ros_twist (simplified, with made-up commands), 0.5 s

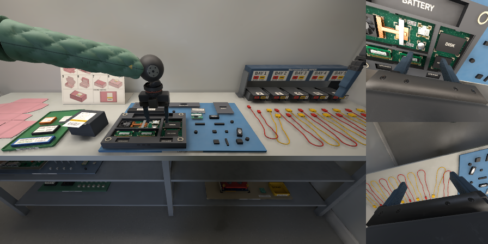R 525 -511 1104, 0 0 -100, 0 100 0, 110. L 648 108 933, 0 0 -100, 0 -100 0, 69. Head 0 33. Camera 147 -2 1257, 83 0 -56, 0 -100 0

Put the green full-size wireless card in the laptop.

right_twist: {linear: {x: 0.001, y: 0.001, z: 0.000}, angular: {x: 0.00, y: 0.00, z: 0.00}}
right_gripper: {position: 0.110}
left_twist: {linear: {x: 0.145, y: -0.198, z: 0.001}, angular: {x: 0.01, y: -0.01, z: -0.02}}
left_gripper: {position: 0.069}
head: {pan: 0.00, tilt: 0.00}
